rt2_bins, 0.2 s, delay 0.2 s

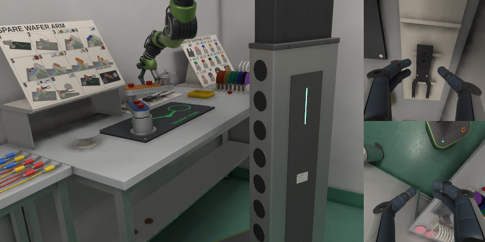R 263 -462 230, 0 0 -100, 37 93 0, 31, tips 0 -25 145, 12 24 146, -12 24 147. L 639 204 72, 0 0 -100, 87 50 0, 53, tips 0 36 145, 12 -34 146, -12 -35 146. Base. Camera -924 743 403, 87 -39 -30, -42 -90 -6

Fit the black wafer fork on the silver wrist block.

0 128 128 128 128 128 128 192 128 128 128 128 128 128 128 128 128 128 128 118 128 128 128 147 128 128 128 128 128 128 128 128 128 128 128 128
